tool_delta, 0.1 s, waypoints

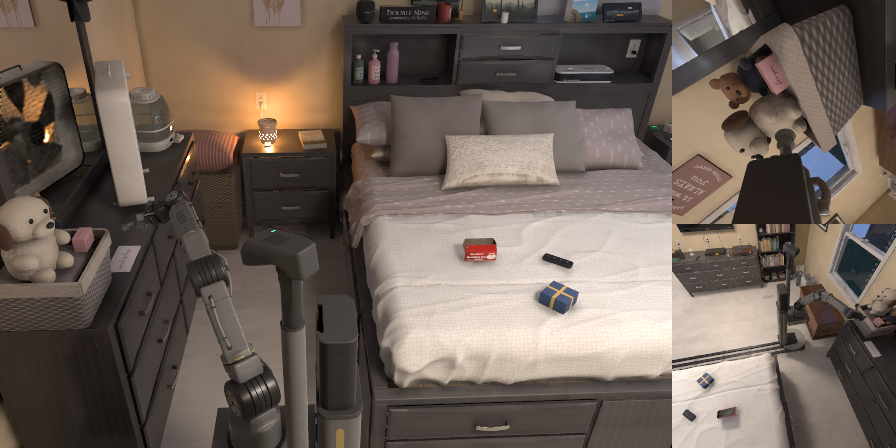R -666 953 1553, -91 41 -5, 41 89 -22, 40. Base. Camera 1406, 0 52 86, 100 -1 0

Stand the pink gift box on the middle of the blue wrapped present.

R525495527513499494500
